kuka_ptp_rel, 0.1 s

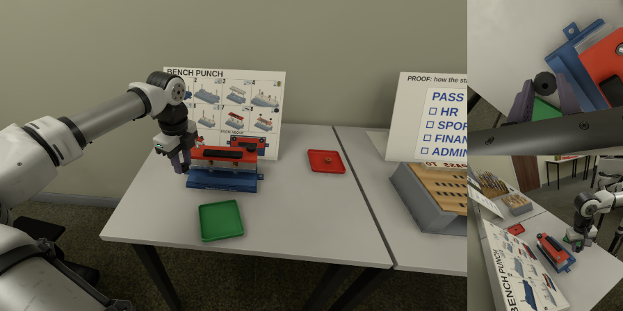R joints -76 109 86 102 70 89 -92, 693 185 102, 0 -1 -100, 91 -42 1, 30. Torso joints 495. Base. Head 5 40. Camera 255 7 516, 76 6 -64, 8 -100 0

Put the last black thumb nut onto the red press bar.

PTP_REL {A1 2.33, A2 0.13, A3 -0.13, A4 -3.17, A5 -0.08, A6 1.08, A7 -11.04}
GRIP(21.5)
